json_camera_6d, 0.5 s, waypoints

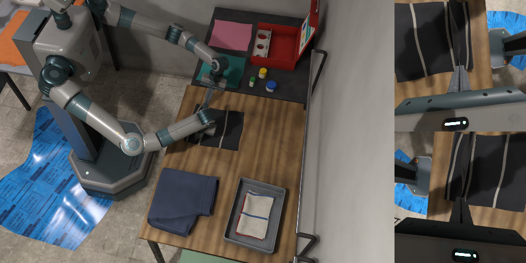R 4 21 1859, -13 31 94, 96 28 4, 2. L 52 -162 1976, -23 66 72, -96 -29 -4, 2. Base. Camera 2436, -2 -54 -84
{"right": {"position": [0.004, 0.021, 1.859], "rotation": [0.256, -0.905, 0.339, 0.958, 0.285, 0.039], "gripper": 0.002}, "left": {"position": [0.052, -0.162, 1.976], "rotation": [-0.178, 0.696, -0.695, -0.956, -0.289, -0.044], "gripper": 0.002}, "base": [0.000, 0.000, 0.000]}

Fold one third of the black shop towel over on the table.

{"right": {"position": [0.043, 0.045, 1.878], "rotation": [0.264, -0.903, 0.341, 0.949, 0.306, 0.076], "gripper": 0.000}, "left": {"position": [0.091, -0.138, 1.995], "rotation": [-0.170, 0.699, -0.694, -0.947, -0.311, -0.080], "gripper": 0.000}, "base": [0.000, 0.000, 0.000]}
